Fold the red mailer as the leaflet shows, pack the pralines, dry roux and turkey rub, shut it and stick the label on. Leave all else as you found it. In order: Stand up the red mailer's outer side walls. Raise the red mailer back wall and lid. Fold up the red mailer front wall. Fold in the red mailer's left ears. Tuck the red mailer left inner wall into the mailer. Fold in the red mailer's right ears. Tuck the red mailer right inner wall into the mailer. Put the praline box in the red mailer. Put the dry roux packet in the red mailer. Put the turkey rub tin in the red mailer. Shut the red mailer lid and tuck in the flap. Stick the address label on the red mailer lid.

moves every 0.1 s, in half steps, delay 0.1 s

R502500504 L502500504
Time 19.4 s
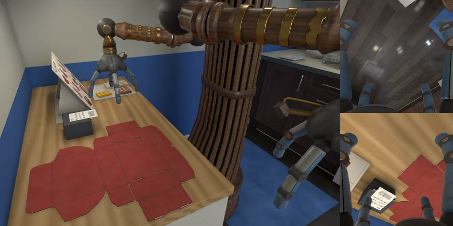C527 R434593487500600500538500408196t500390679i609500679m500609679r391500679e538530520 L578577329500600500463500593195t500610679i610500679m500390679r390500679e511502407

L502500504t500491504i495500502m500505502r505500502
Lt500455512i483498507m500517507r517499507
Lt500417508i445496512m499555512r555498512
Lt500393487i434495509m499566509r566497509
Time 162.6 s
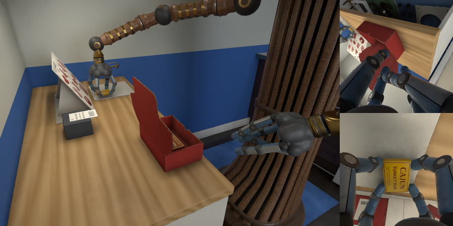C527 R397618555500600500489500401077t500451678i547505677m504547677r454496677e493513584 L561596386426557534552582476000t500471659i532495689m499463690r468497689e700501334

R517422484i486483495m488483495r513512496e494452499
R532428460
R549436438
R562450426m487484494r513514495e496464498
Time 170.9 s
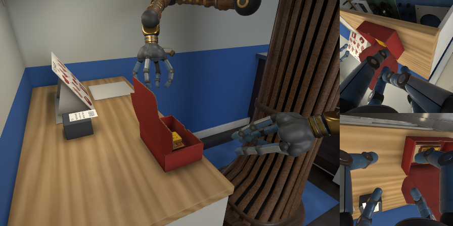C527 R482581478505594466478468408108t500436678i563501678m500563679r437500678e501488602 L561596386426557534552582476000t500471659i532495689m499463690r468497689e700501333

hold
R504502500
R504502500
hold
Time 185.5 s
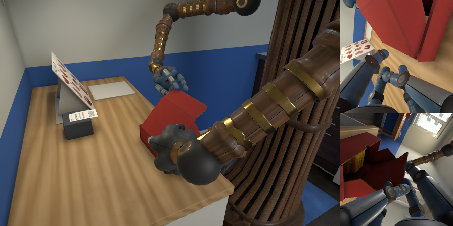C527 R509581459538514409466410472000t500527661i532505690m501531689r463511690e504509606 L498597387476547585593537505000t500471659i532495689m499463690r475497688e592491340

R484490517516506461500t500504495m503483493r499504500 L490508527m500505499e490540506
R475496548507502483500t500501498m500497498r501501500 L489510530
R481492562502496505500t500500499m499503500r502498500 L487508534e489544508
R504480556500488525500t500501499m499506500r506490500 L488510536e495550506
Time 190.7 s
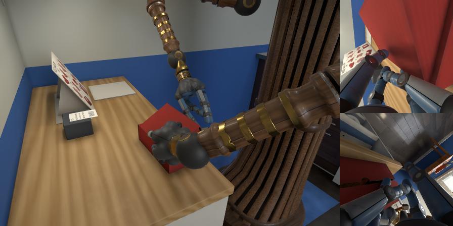C527 R533603436534570437533429438000t500528660i532505690m500534689r467498690e485478549 L495606406471547583586550502000t500472660i532495689m499465690r466494690e600509336

R491516484501528503500r488501502 L507504504498502504500t500498499
R494510490500518500500r490502501 L507502504499502502500r506509498
Rr491502501 Lt500499499m500504499r506509498
Rr494502500 Lt500499499m500505499r505507499
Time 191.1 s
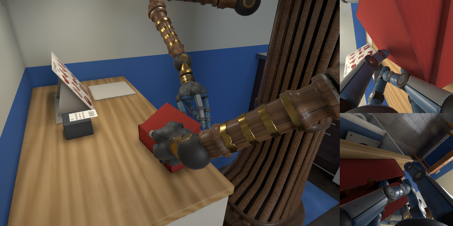C527 R530605432522571433521429433000t500528660i532505690m500534689r457500692e484484549 L495606406470547583585553500000t500472660i532495689m499463691r468498689e601510336

Rr493502500 Lm500504499
Rr495502500 Lt500500499r505506499
Rr496502500 Lr506505499
Rr497502500 Lr505505499
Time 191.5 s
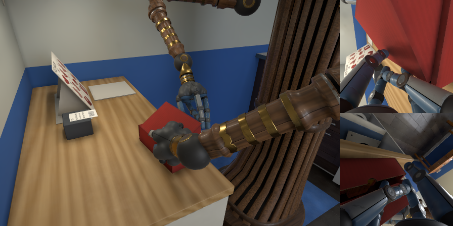C527 R530605432521571432520429433000t500528660i532505690m500534689r457502691e484484549 L495606406470547583585553500000t500472660i532495689m499464690r468498689e601510336

Rr498502500 L504502505499502502500t500499499m500502500
R503502499500500500500r499501500 L507506504496506512500t500498499
Rr500501500 L512508504492508523500m500503499r505504499
R504502500500500500500r501500500 L514508503490510527500t500499499r504504499
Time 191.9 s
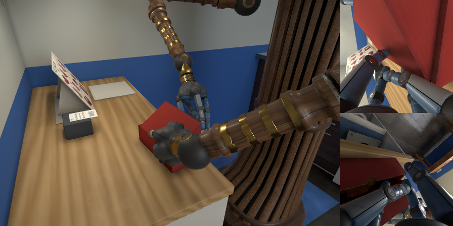C527 R530605432521571432520429432000t500528660i532505690m500534689r459504691e484484549 L495606406470547583582557498000t500473660i532494689m499464691r469498689e602510335

R504500500500502500500r501501500 L514510503490514527500r503503499
R507500504r501501500 L512512502489514526500i499506501m500501500
R511502506r502501500 L511512501489516526500t500499499i499506501m500501500r502502499
R512502507r502501500 L512514499489516526500i498511501r501501500
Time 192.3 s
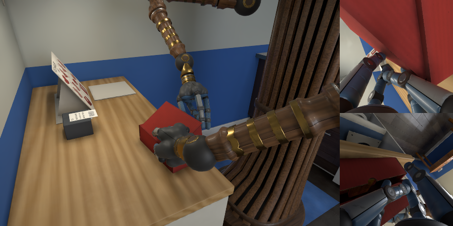C527 R531605433520571432519429432000t500528660i532505690m500534689r465504690e484485549 L497607406467547582569572487000t500473660i532483688m499465690r471499689e607514334

R512500507r503501500 L512516499489516526500i500515502r499500500
R514500507 L512514499488514523500i501519502r499499500
R513496509 L509514500489514521500t500498499i502522502m500503500r498497501
R508476511r498502500 L508514502i499525502r497497501
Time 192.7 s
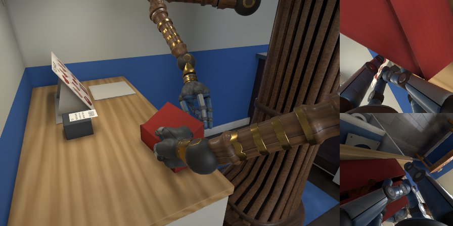C527 R533606434520571432519429432000t500528660i532505690m500534689r470502690e484485550 L498608405467546582553582476000t500472660i531477688m499464690r471500689e610519333

R497458510r498503500 Li504526503m500504499
R466468509r498504500 L506512501495502502500t500499499i505529503m500504499
R438488510r494505501 Li506533503
R434500510499500502500r491505502 Li507535503m500504499
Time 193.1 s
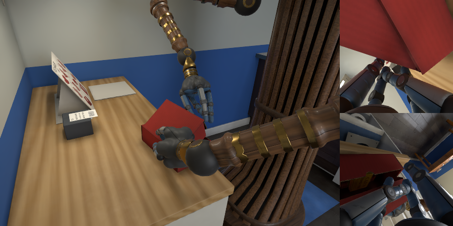C527 R532600436521571432519429432000t500528660i532505690m500534689r478501687e485478552 L498608405467545583547584474000t500472660i527475687m499463691r468497690e610520334

R450510510 Li508535502
R469528504r489503503 Lt500500499i511536503
R482540500r485501504 Li515535503m500503499
R491536495r486501504 L507514504i518536503
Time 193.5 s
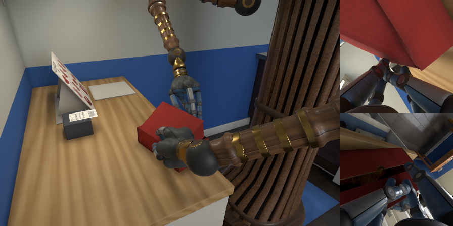C527 R522602438520571432520429432000t500528660i532505690m500534689r479505686e486479557 L498608405467545583547584474000t500472660i517483685m499464690r468497690e610520334

R494526495r484501504 L507510499i521538502m500501500
Rr485502503 L507498486t500499499i522536502m500501500
R498498495r486503503 L510484476i522536501
R499472497r485502503 L518462471i522533499
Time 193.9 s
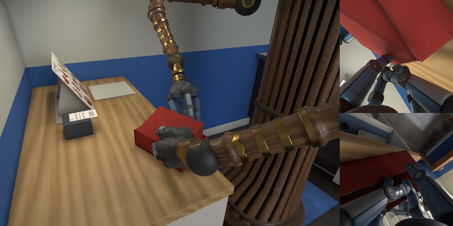C527 R521607438519570432519429432000t500528660i532505690m500534689r472504689e485485558 L497607403467545583547584473000t500473660i522494686m499464690r468497690e610519333

R501452498r486502502 L523448474i519527499
R502464501r486503502 L518462487t500498499i517519499
Rr491502501 Li513508501m500503500
Li510501502
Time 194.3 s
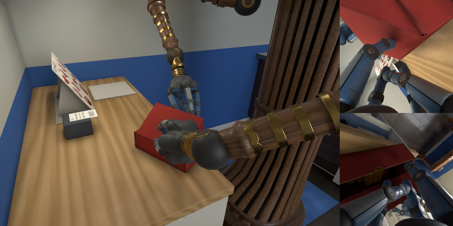C527 R521600438520571432520429432000t500528660i532505690m500534689r464504691e486477557 L500597397467547582547583471000t500473660i539524685m499464690r468497690e615511330

Li508497503m500504499
Rr493501500 Lt500499499i507494504m500504499
Rr494501500 Lt500500499i505492504
L503500504i503492503m500504499
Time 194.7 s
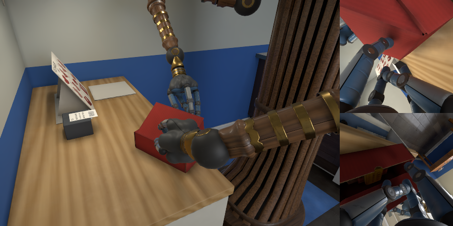C527 R520600438520571432520429432000t500528660i532505690m500534689r464504691e486477557 L500597397468547582547583471000t500472660i543520688m499464690r468497690e614510330

R506502506r494502500 L501492498t500501500i501492502
R511502510r491502500 L499484493t500499499i498492501
R511504513r492501500 L499474493500494496500t500498499i493490500
R510504512r492499500 L501468498501488489500i489488499
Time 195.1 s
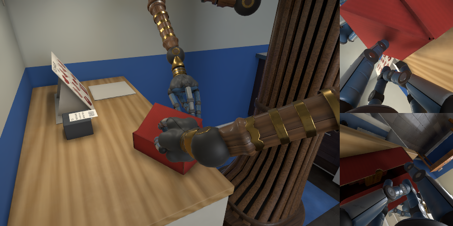C527 R521600439520571432520429432000t500528660i532505690m500534689r468506690e486477558 L500596396468547582547583471000t500474660i546509691m499465690r468497690e615509330

R507504508r489498500 L506474514503480481500i489489498
Rr488498500 L510484528505474478500t500499499i492493499
Rr486498500 L512490533506474476500t500500499i496497499m500502500
Rr489498499 L512490533506474476500
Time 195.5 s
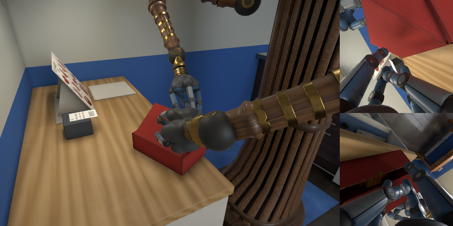C527 R522600440520571432520429432000t500528660i532505690m500534689r465505690e486478560 L501590399462550578561577480000t500472660i534496690m499464690r468497690e617500328

R502502501r493498500 L511488531506474476500t500499499m500503499
Rr497499500 L509488530504474475500
Rr499499501 L507488529504474475500
Rr501499501 L507488529506474476500m500501500
